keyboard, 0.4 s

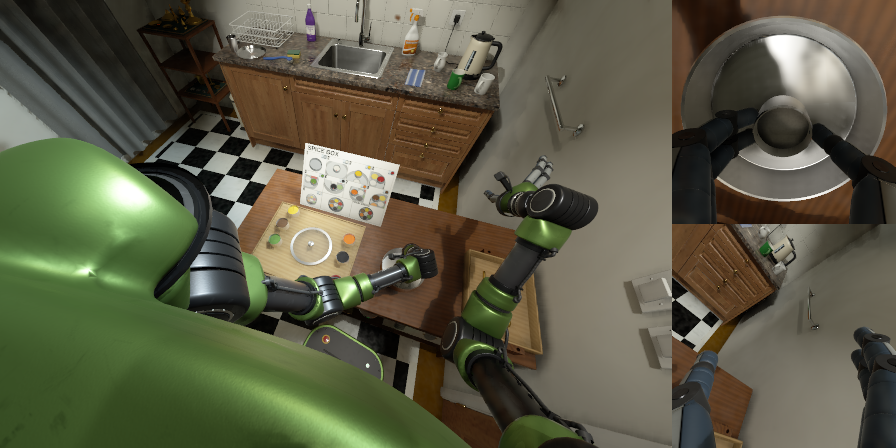R 504 478 434, 49 29 82, 51 -86 -1, 126, tips 0 -75 146, 12 74 147, -12 74 147. L 275 883 323, -1 100 -1, 8 1 100, 49, tips 0 33 145, 12 -32 146, -12 -33 147. Base. Camera 1729, 0 86 52, 100 0 0

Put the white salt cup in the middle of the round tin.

L> f1 w1 x3 thumb 0 10 2 index 0 -6 2 middle 0 -6 1
